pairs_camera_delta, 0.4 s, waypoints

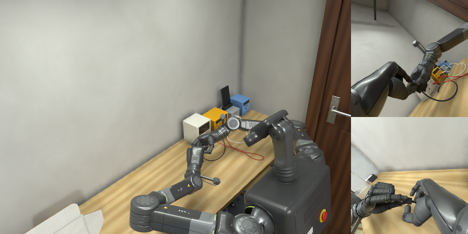R 118 175 1449, -34 81 -49, -88 -9 46, 15, tips 17 26 106, 18 68 107, 6 43 74, -10 40 66, -21 39 59. L 116 164 1433, 13 -6 99, -9 99 8, 0, tips 15 -36 124, 16 -55 126, 7 -45 63, -10 -43 56, -22 -42 51. Base. Camera 1012, -7 -85 -52

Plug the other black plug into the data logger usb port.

R: position x=+0 y=+2 z=-2 rotation rx=+1.2 ry=-9.7 rz=+0.1 grip=-1 thumb thumb_x=+0 thumb_y=+0 thumb_z=+0 index index_x=+0 index_y=-1 index_z=+0 middle middle_x=+0 middle_y=+0 middle_z=+0 ring ring_x=+0 ring_y=+0 ring_z=+0 little little_x=+0 little_y=+0 little_z=+0 | L: position x=+0 y=+0 z=+0 thumb thumb_x=+2 thumb_y=-11 thumb_z=-4 index index_x=+2 index_y=+11 index_z=-4 middle middle_x=+0 middle_y=+0 middle_z=+0 ring ring_x=+0 ring_y=+1 ring_z=+0 little little_x=+0 little_y=+0 little_z=+0 | base forward=+0 left=+0 turn_left=+0.0
